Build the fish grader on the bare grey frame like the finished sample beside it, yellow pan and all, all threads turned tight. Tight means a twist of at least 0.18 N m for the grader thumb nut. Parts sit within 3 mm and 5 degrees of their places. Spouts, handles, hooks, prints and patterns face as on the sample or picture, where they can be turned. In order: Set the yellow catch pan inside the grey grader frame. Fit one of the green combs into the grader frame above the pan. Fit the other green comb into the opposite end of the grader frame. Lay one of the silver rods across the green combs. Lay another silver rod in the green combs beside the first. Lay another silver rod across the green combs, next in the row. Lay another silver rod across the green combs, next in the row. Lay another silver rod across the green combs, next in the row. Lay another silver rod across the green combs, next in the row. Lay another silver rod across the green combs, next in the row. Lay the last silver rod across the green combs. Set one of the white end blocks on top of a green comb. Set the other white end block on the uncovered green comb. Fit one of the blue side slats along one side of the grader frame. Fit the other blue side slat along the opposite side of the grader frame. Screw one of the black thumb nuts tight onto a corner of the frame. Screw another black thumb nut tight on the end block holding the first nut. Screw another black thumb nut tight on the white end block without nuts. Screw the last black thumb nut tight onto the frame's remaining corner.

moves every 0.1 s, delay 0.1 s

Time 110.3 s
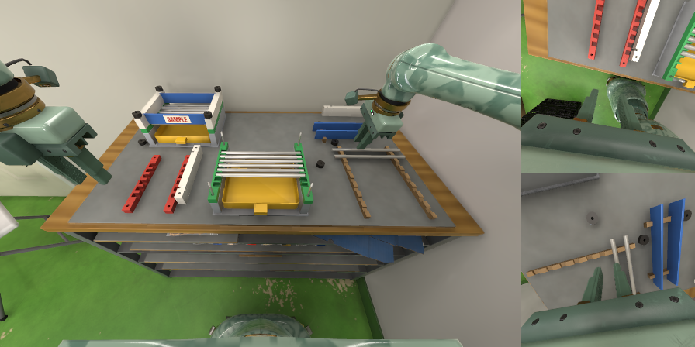C550 R578586354499599511500489599021e613534285 L424561299501600502600499501036e367520254 E500550

R539506513492500499500
R527509510495500499500
R513513505498500499500
R504511501499500499500
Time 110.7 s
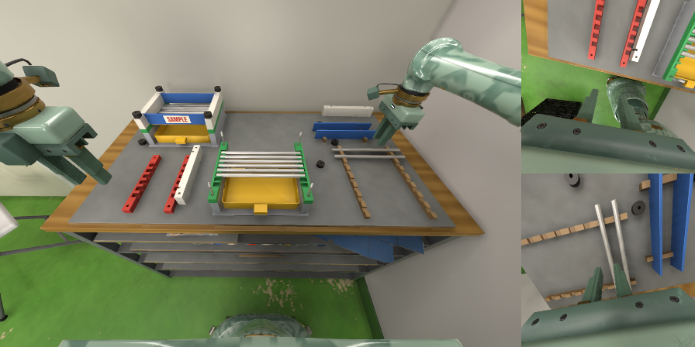C550 R593591360499600501500499600021e610536289 L424561299501600502600499501036e367520254 E500550

R500505500
hold
hold
hold
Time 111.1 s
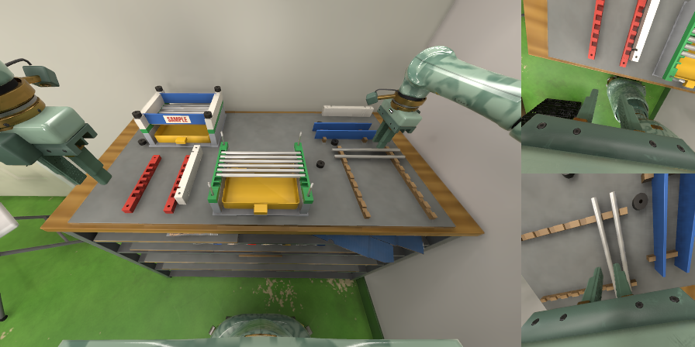C550 R593592360500600500500500600021e609537289 L424561299501600502600499501036e367520254 E500550

hold
R500505500
R500512500
R500520500501500500500
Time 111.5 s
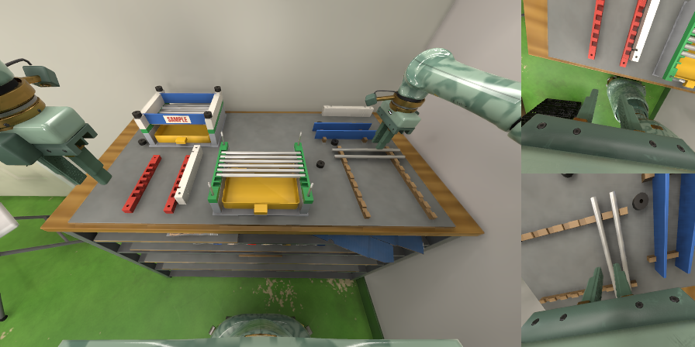C550 R593595360500600500500500600021e609538289 L424561299501600502600499501036e367520254 E500550

R500524500
R500523500
R500520500
R500515499
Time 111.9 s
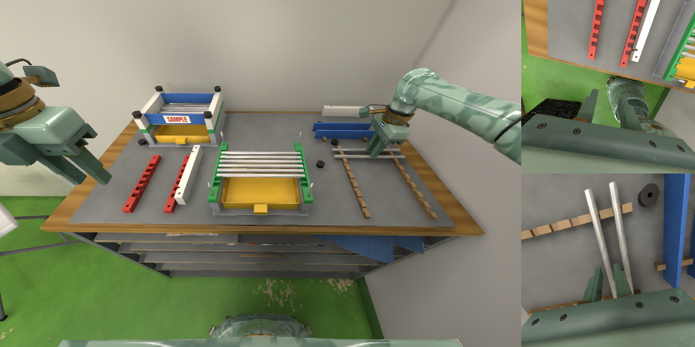C550 R593605360500600501500499600021e609543289 L424561299501600502600499501036e367520254 E500550

R500510499
hold
R500501500
hold
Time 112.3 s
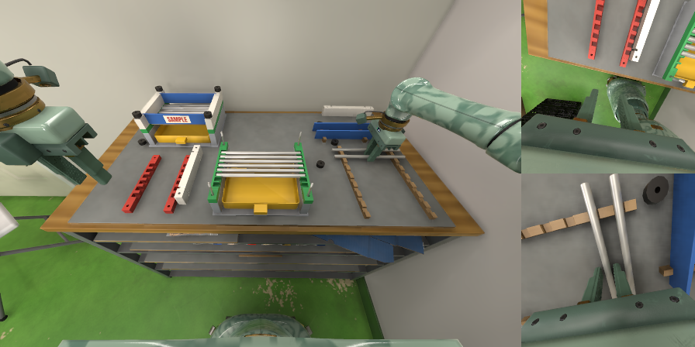C550 R593608360500600501500499600021e608545289 L424561299501600502600499501036e367520254 E500550

R500499499500500500487
R500499499
hold
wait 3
R500491499
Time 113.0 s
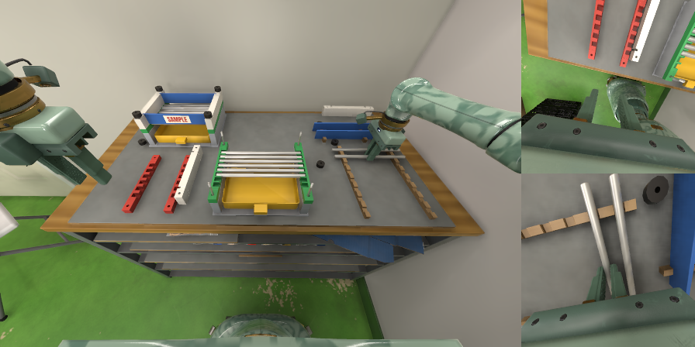C550 R593607360500600501500499600011e608545289 L424561299501600502600499501036e367520254 E500550

R500480499e502488500
R499468499e502482500
R498460499e502480499
R493457497501500500500
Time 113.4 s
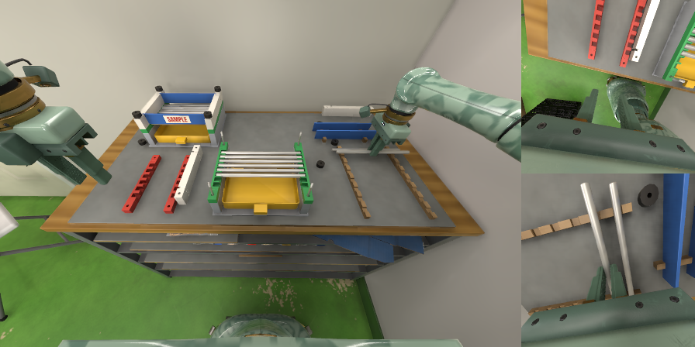C550 R593597360500600501500499600011e610538289 L424561299501600502600499501036e367520254 E500550

R486458494502500500500
R475463489505500500500
R465472485507500500500
R457484483509500500500
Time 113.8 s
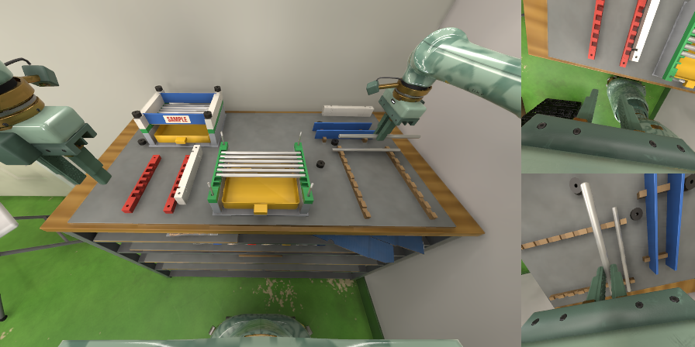C550 R585581356500600507500493600011e613531285 L424560299501600502600499501036e367520254 E500550

R452493482509500501500
R450499481510500501500
R450501480510500500500
R450501479510499500500
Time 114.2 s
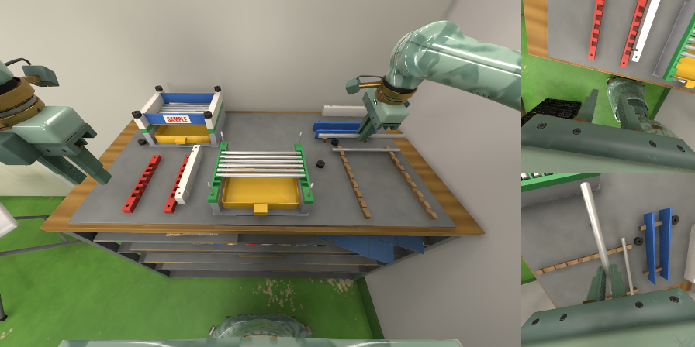C550 R564578348501598522500478598011e614529284 L424560299501600502600499501036e367520254 E500550

R450500480510499501500e489493509
R449500480510500501500
R450500480510500500500
R450500480510500500500
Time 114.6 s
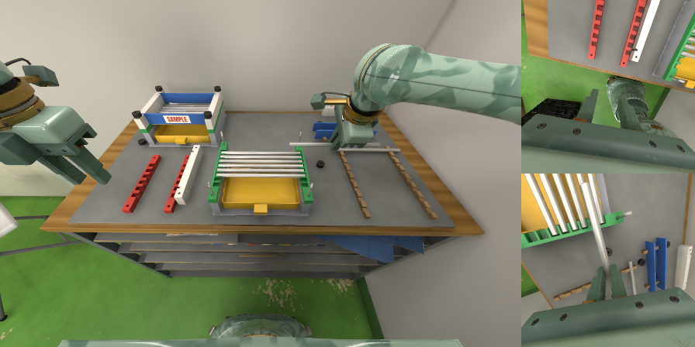C550 R540579339501592539500461592011e607526290 L424560299501600502600499501036e367520254 E500550

R450500480510500500500
R450500480511499500500
R450500480511499501500
R451499480510500501500
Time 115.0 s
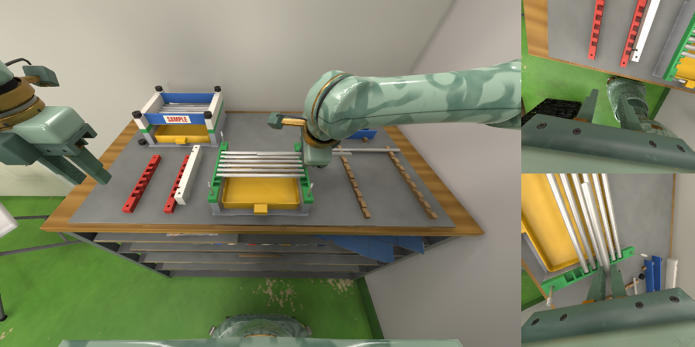C550 R521579331501586551499449586011e590522299 L424561299501600502600499501036e367520254 E500550

R452500481510500500500
R459502483508500500500
R468505487506500501500
R482510492504500501500
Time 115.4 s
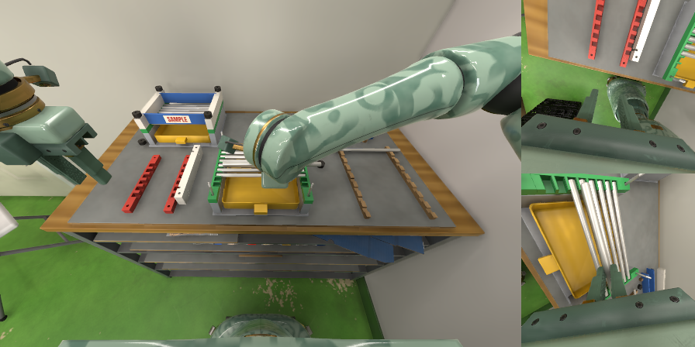C550 R502580324501578562500438578011e568517304 L424561299501600502600499501036e367520254 E500550

R493512496
R499508499
hold
hold
